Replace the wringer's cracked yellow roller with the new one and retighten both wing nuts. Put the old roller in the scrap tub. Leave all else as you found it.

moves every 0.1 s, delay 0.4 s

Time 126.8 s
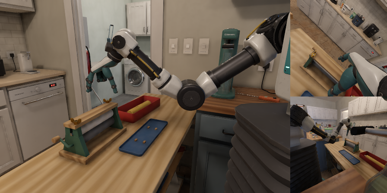C517 R455549430500600499404501527096t515488623i524605625m506606625r490540566l479538559e539548409

hold
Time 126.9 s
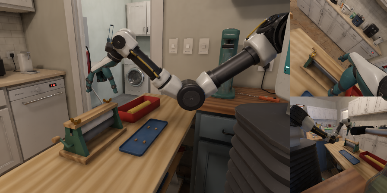C517 R455549430500600499404501527096t515488623i524605625m506606625r490540566l479538559e539548409

hold
hold
hold
hold
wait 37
done
